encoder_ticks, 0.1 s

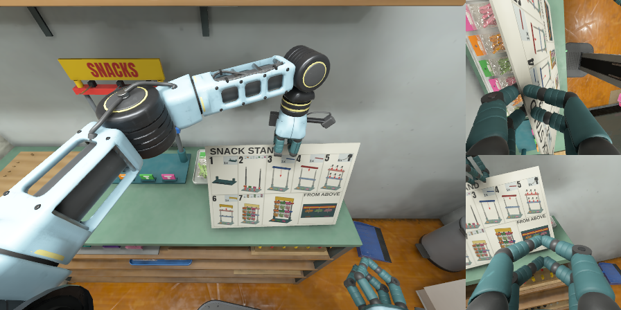R joints -4 88 -86 140 96 79 48, 286 -267 154, 97 9 -21, 6 -98 -19, 0, tips 19 -6 128, 19 3 127, -19 5 127, -19 -4 127. L joints 93 -1 -84 62 95 -98 65, 488 -60 280, -9 -1 -100, -100 -1 9, 0, tips 19 -18 113, 19 -29 133, -19 -21 133, -19 -11 114. Torso joints 779. Base. Head 10 48. Camera 131 11 657, 66 12 -74, 17 -98 0
2004,3051,1065,3643,3137,2941,2591,0,19,-6,128,19,3,127,-19,5,127,-19,-4,127,3110,2032,1089,2749,3129,932,2782,0,19,-18,113,19,-29,133,-19,-21,133,-19,-11,114,779,0,0,2048,2162,2593

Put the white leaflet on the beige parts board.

2004,3051,1064,3643,3137,2942,2591,0,19,6,122,19,-14,116,-19,-12,116,-19,13,116,3111,2032,1090,2748,3130,932,2782,0,19,-23,108,19,-19,131,-19,-9,131,-19,-14,111,779,0,0,2048,2162,2594
